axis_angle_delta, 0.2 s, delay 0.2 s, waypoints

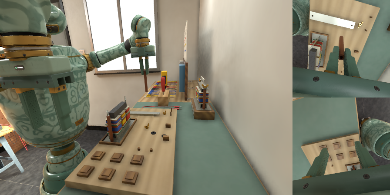R 421 -365 236, 0 0 -100, -100 -1 0, 57. L 493 118 268, 2 0 -100, 100 1 2, 12. Base. Camera 665 -562 348, -24 93 -29, 97 23 -7

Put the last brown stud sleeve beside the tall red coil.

right position: 0.0 0.0 0.0; rotation: 0.74 0.09 -0.67 0.2
left position: -8.2 -5.8 2.9; rotation: 0.01 0.91 -0.41 1.2; gripper: 0.0
base: 0.0 0.0 0.0
